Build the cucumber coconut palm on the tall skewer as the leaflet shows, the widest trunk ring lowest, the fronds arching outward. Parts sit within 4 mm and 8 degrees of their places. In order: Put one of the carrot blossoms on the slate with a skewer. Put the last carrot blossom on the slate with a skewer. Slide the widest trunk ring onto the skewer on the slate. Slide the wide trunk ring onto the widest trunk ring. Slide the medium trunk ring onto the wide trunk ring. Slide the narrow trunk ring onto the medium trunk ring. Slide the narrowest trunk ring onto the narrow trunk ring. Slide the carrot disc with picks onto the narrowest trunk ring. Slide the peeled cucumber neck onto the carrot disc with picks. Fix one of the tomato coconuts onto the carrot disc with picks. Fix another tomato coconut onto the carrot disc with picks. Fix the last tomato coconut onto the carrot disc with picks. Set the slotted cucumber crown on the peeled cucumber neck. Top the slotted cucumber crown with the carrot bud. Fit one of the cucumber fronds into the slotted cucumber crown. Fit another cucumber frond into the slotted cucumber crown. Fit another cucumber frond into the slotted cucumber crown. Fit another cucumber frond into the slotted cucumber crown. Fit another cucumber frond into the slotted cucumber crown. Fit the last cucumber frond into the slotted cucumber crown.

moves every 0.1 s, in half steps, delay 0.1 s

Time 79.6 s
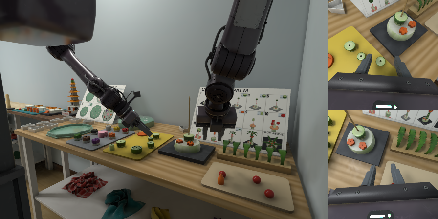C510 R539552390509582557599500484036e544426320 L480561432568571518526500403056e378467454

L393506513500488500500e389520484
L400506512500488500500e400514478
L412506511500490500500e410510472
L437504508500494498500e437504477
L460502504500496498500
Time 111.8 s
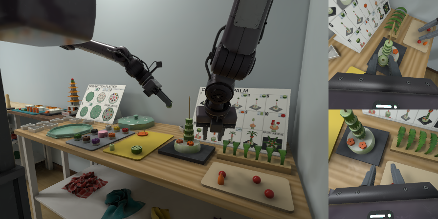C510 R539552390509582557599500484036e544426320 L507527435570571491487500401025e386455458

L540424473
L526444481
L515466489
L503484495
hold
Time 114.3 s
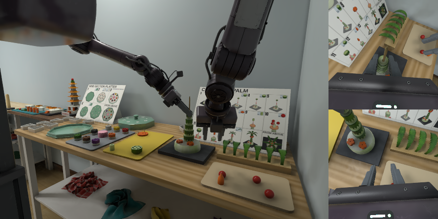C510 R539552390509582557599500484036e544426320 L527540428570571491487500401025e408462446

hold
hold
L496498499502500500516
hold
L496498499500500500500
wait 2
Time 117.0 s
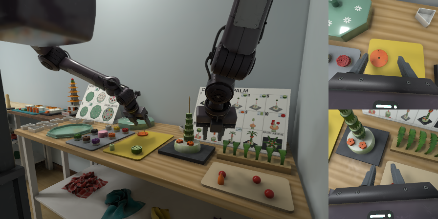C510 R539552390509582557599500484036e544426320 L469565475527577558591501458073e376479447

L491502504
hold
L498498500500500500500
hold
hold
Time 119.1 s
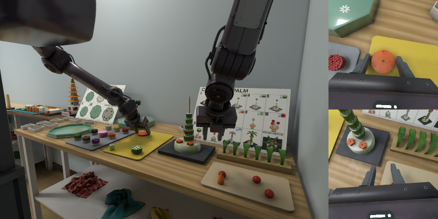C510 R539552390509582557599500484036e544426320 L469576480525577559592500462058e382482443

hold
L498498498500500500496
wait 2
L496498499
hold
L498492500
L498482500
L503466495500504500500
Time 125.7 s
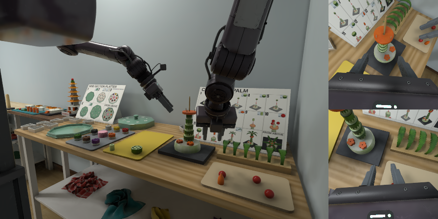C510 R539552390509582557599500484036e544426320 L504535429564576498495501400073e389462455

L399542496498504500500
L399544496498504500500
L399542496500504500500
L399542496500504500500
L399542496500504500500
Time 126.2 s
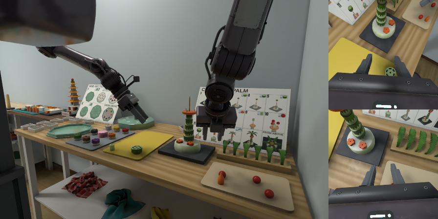C510 R539552390509582557599500484036e544426320 L476547428564576495492500400047e365464456

L399542496500506500500
L399542496
L405540495500504500500
L417536496
L441524498500502500500
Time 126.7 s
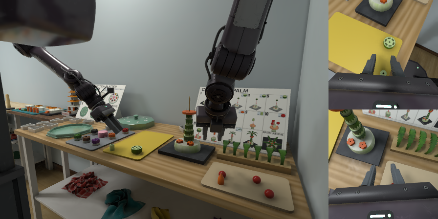C510 R539552390509582557599500484036e544426320 L449558427564577493488500401036e344463452

L462514498
L482506498
L494502499
hold
hold
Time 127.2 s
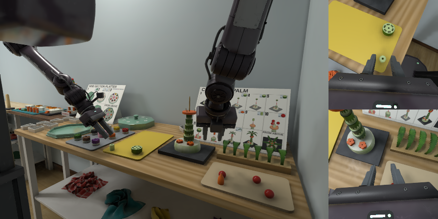C510 R539552390509582557599500484036e544426320 L440562427564577492487500401036e338463450

L504506499
L509514498
L513524496
L513530496
L508530500
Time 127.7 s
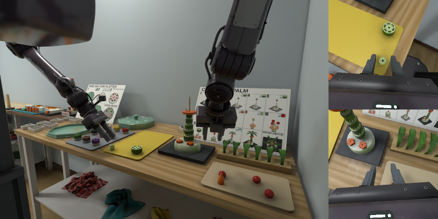C510 R539552390509582557599500484036e544426320 L443567426564577492487500401036e341465450

L502528500
L498524498
L496520497
hold
L498502500
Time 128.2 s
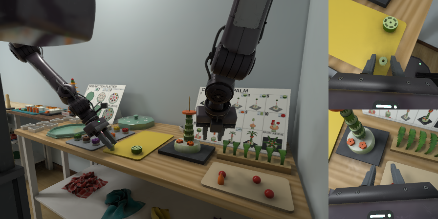C510 R539552390509582557599500484036e544426320 L444573426564577492487500401036e345470449

hold
L498498500500502498482
L498498500
L498500500500500500500
L498500500
hold
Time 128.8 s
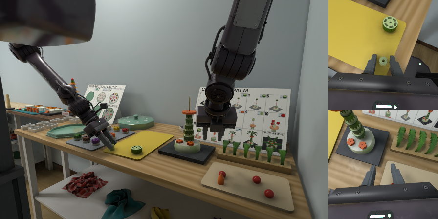C510 R539552390509582557599500484036e544426320 L444573426564576491486500401025e345470449

hold
hold
L496498499500500500497
hold
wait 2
L500486498
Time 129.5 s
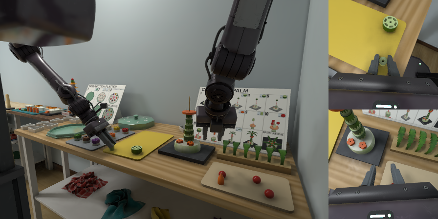C510 R539552390509582557599500484036e544426320 L444573426564576491486500401020e345470449

L504472499e500482510
L520454500
L541442500
L565436501
L581434502
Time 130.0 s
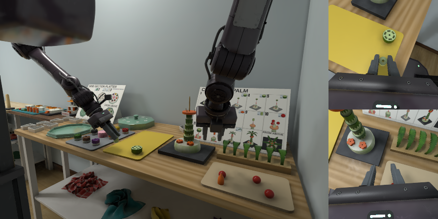C510 R539552390509582557599500484036e544426320 L450562427564576492486500401020e346466451

L585432503
L585432503
L585432503
L585432503
L585432503
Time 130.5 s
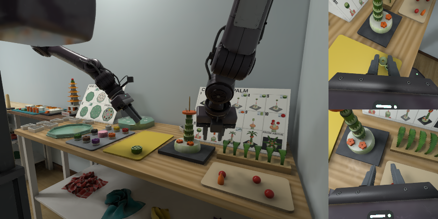C510 R539552390509582557599500484036e544426320 L475544428564576491486500401020e361463457

L585432503
L585432503
L585432503
L584432500
L584432500
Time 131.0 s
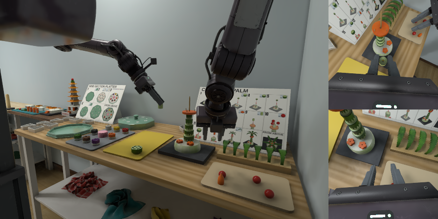C510 R539552390509582557599500484036e544426320 L499526429564576491486500401020e382457458

L577436503500498500500
L569444504
L549458502
L529474500
L510486500
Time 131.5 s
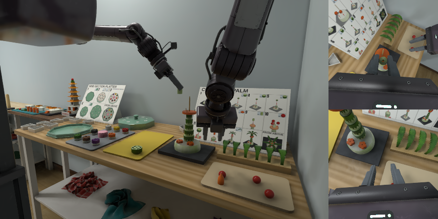C510 R539552390509582557599500484036e544426320 L517512429564577492487500401020e400450455

L500494500500500498500
hold
hold
hold
hold
L509500496
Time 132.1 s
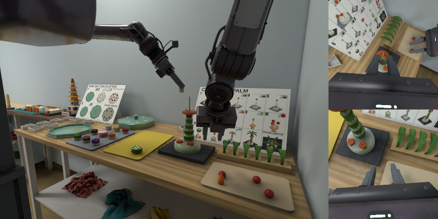C510 R539552390509582557599500484036e544426320 L518511430564576492487500401020e401449454

L520502494
L530504494
L536506493
L526510493
L509516496
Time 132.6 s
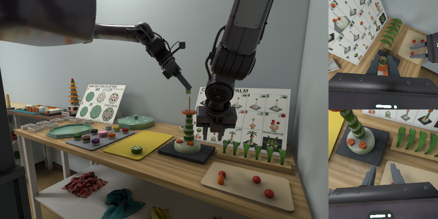C510 R539552390509582557599500484036e544426320 L526513428564576492487500401020e408449451

L500518500
L496522501
L496532499
L496542497
L498550498
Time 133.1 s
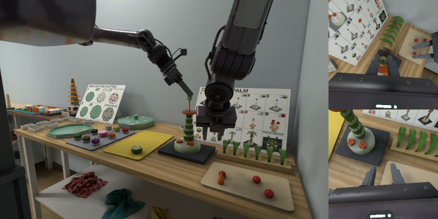C510 R539552390509582557599500484036e544426320 L527521428564576492487500401020e409452449

L498550500
L496536499
L496524499
hold
L496502499
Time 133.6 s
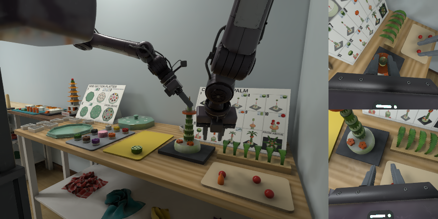C510 R539552390509582557599500484036e544426320 L527531428564576492487500401020e410457446

hold
hold
hold
L496498499500500500516
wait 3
R496500497
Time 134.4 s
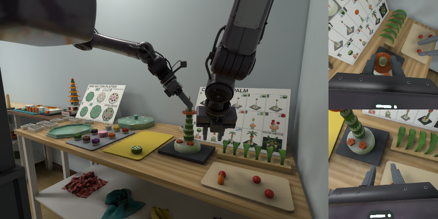C510 R539552390509582557599500484036e544426320 L527531428564576492487500401036e410458446

R498504489498504500500 L488490500
R503512476494508501500 L475482501
R504526458489514502500 L458474504
R508538440485520503500 L446474503500502500500
R510544431485522503500 L442494496500506500500
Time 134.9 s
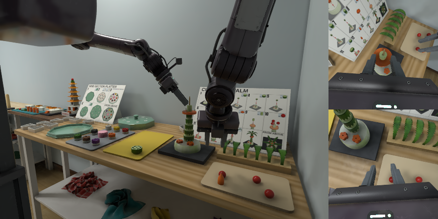C510 R540557383513585551597500475036e544427320 L521527429564576492487500401036e405456450

R509542433485520505500 L439520488500510500500
R506532450487516504500 L430544482500514500500
R504518470492510500500 L423560478500518500525
R499508485496506501500 L419566478500518500500
L419564478500518500500
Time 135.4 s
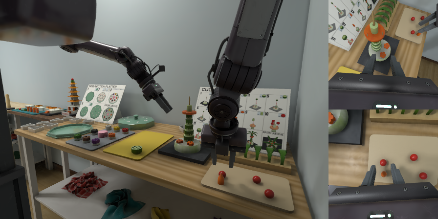C510 R542566370516590539592500462036e544431319 L502537425562577484475501403036e391459455

L425558479498518500500
R498498498 L435552481498516500500
L454536487500510500500
L471522492500506500500
L485510495
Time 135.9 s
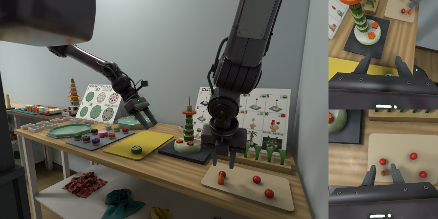C510 R542566370516591539592500461036e544431319 L486551421560576476463500407061e379463456

R498498500
hold
hold
R499504506
R500512512
R501522515500498500500
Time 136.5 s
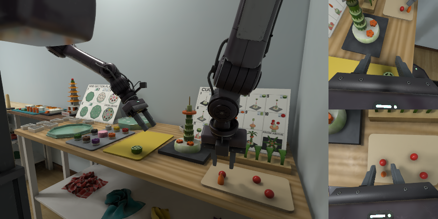C510 R543567371516591539592500461036e544432319 L485552420560576475462500408061e378464456

R501530516
R502532511
R499528504
R498522500
R496516499
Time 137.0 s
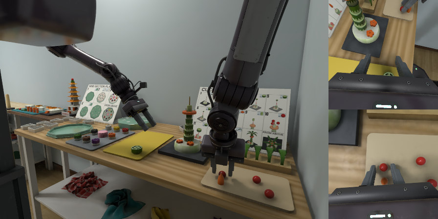C510 R543575374516591539592500462036e542441316 L485552420560576475462500408061e378464456

R498508500
R498502500
hold
R498498500502500500482
hold
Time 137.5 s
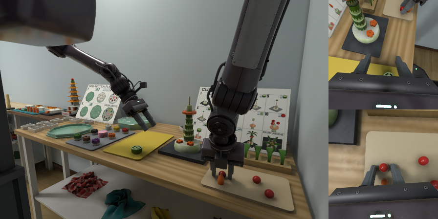C510 R543577374516591539592500462036e542444316 L485552420560576475462500408061e378464456

hold
hold
hold
hold
hold
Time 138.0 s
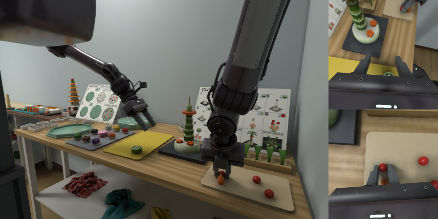C510 R544577374516590540592501462021e542444316 L485552420560576475462500408061e378464456

hold
R498486498500500498497
R496470501
R487454516
R479442535500504500500
R471434553500506500500
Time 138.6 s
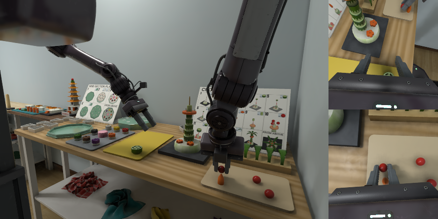C510 R543571375516590540592500462020e543439317 L485552420560576475462500408061e378464456

R462430566500506500500
R460430569500506500500
R459430571500506500500
R457430571500508500500
R457430571500508500500
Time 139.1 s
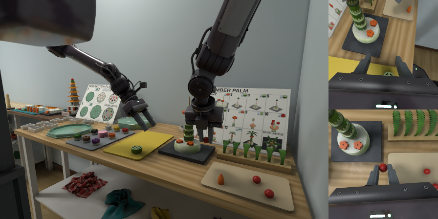C510 R533553393519590539590500457020e544432319 L485552421560576475462500408061e378464456

R457432571500506500500
R460432569500506500500
R463436564498506500500
R468442557498506500500
R476458540
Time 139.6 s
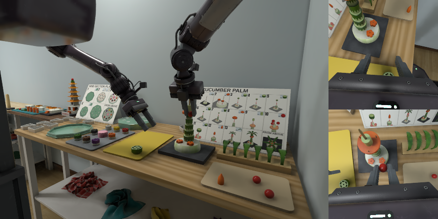C510 R523534412521590538587500451020e543447322 L485552420560576475462500408061e379464456

R483476523
R490490508
R496496501500502500500
hold
hold
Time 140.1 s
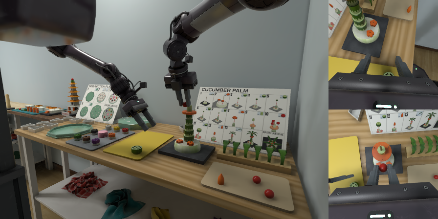C510 R519528419522590537586500449020e542458328 L485552420560576475462500408061e379464456

hold
hold
R499502506
R504504513
R508506520
R510508522
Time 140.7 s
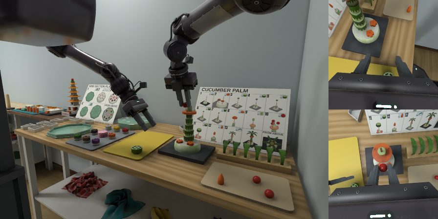C510 R520528420522590537586500449020e541460329 L485552420560576475462500408061e379464456

R505510517
R501512506
R498514500
R498516498
R498514500
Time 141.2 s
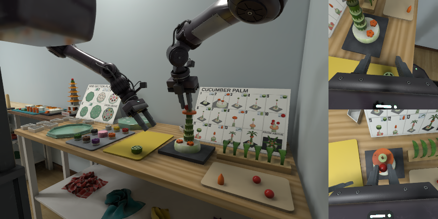C510 R522532424522590537586500449020e541463331 L485552420560576475462500408061e379464456

R498510500
hold
hold
hold
R498500500500500500509
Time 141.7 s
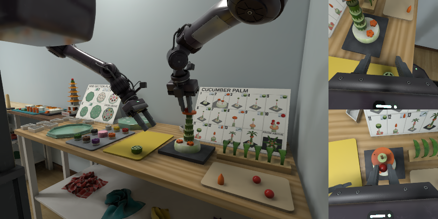C510 R522534424522590537586500449020e540463330 L485552420560576475462500408061e379464456

hold
hold
hold
hold
R496498497
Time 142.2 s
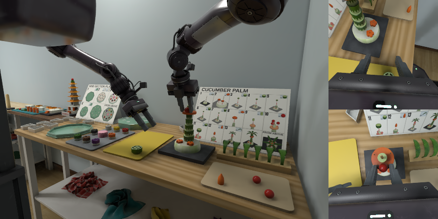C510 R522535424522590537586500449029e540463330 L485552420560576475462500408061e379464456

R495492495
R492482490
R489472482
R487462473500502500500
R497472465498510502500
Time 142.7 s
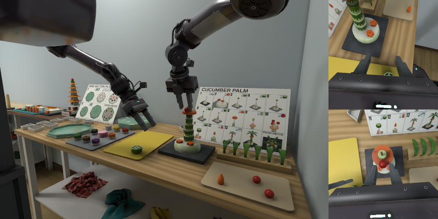C510 R520530421522590537586500448029e541461329 L485552420560576475462500408061e379464456

R514498460495520503500
R532524451495534503500
R549540440493546505500
R557550432493552507507
R559554428495556507500
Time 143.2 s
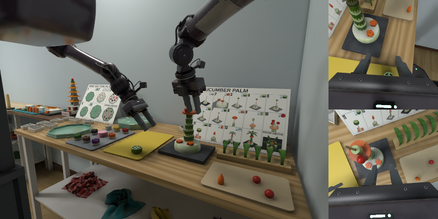C510 R529535408527593525567501425029e542455325 L485552420560576475462500408061e379464456

R560554426494556509500
R558552426494556509500
R560552426496558509500
R557554428498558510500
R557554428498556510500
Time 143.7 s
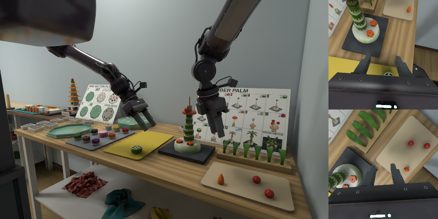C510 R546550388527596505518500402036e543447321 L485552420560576475462500408061e378464456

R557552428500556510500
R552548433500552508500
R544542442500546508500
R533532456501536506500
R520520471502524502500
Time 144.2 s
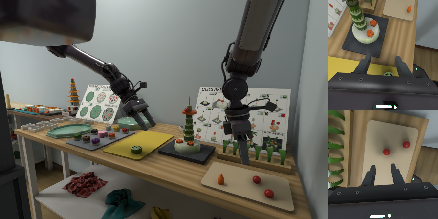C510 R560564371518598494470499405036e543445319 L485552420560576475462500408061e378464456

R509510485502512500500
hold
hold
R498496498500500500500
hold
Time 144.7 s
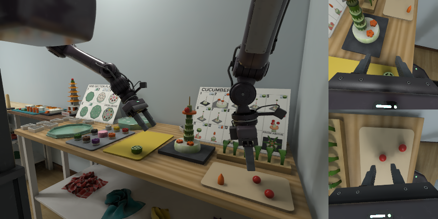C510 R563566368516598494462500407036e542446319 L485552420560576475462500408061e378464456

hold
R503506496
R509514496
R513522495
R514528493500502498500
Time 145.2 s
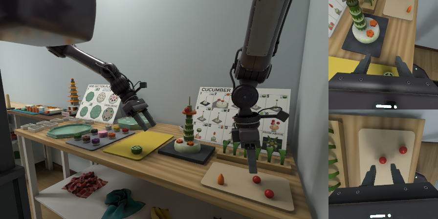C510 R564569368516599493462500407036e542447319 L485552420560576475462500408061e378464456

R509530494
R503528496500500500500
R498522500
R496518499
hold
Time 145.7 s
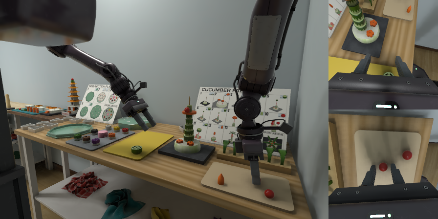C510 R566577367516598493461500408036e540455319 L485552420560576475462500408061e378464456

R498500500
hold
R498498500500500500482
hold
hold
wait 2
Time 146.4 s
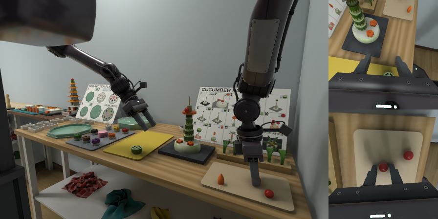C510 R566578367516599493462500408024e540456319 L485552420560576475462500408061e378464456

hold
hold
hold
R498484498
R498470502
R496458522500504498500
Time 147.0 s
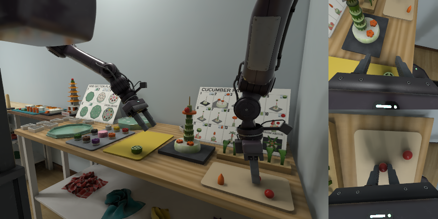C510 R567575367516598493461500408020e540455319 L485552420560576475462500408061e378464456

R489450543500508500500
R486446569500514500500
R483448586500516500500
R481448594500518500500
R481448594498518500500
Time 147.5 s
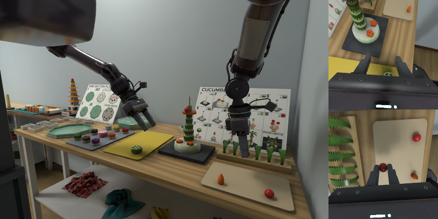C510 R564562384515599492452500412020e541457323 L485552420560576475462500408061e378464456

R481448594498518500500e498540581
R482448592500516500500e507512589
R483452584500514500500e513486588
R485458575500514500500e518464585
R485458573500514500500e516450585
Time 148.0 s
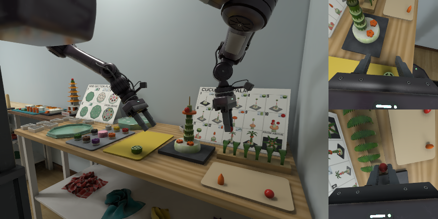C510 R559549409513599489439500421020e542464343 L485552421560576475462500408061e378464456

R483454574500514500500e509446589
R478450577500516498500e500446592
R466446579500518498500e493438596
R448444577500520500500e483436593
R432444564500520500500e480436582
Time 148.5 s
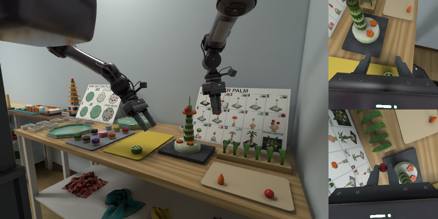C510 R552537430512598487427500431020e543448367 L485552420560576475462500408061e378464456

R419448549500518500500e477442565 L496498497
R409450535500518498500e476450556
R403456525500518500500e475452552
R407464516500516500500e475464544 Le504502501
R416474512500514500500e476470536
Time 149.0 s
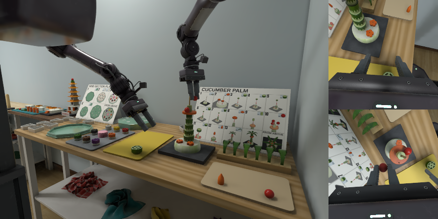C510 R529524441510598486416500445020e538433383 L485552420560576475462500408061e378464456

R441502498500512500500e480482529
R465524489500508500500e489494516
R487532485500504502500e492496511
R499526485500502502500e495498507
R502512492e495496507
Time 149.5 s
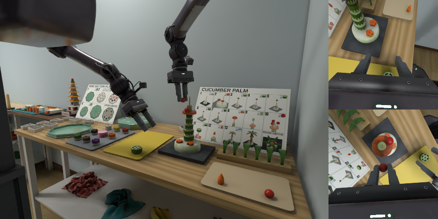C510 R519527440509598484412500452020e535428388 L485552420560576475462500408061e379464456

Re495500507
hold
hold
R502500488
R506506479e506494491
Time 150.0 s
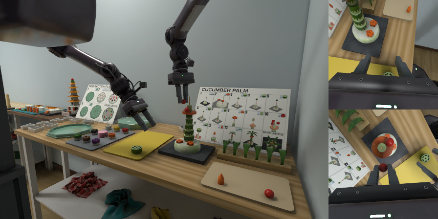C510 R519529440508598484412500452020e534427388 L485552420560576475462500408061e379464456

R507510475e506494491
R507510477e506494491
R503514484
R499518494
R498518500
